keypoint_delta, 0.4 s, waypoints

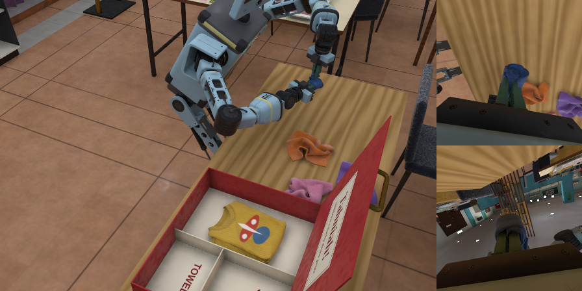R 436 1056 1575, 74 7 67, -66 -10 74, 3. L 435 1014 1588, -8 100 1, 66 6 -75, 6. Base. Camera 2056, 0 67 74, 100 0 0

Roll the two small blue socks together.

R500499500497500504502501497 L502502498503499495498499502 B500501500
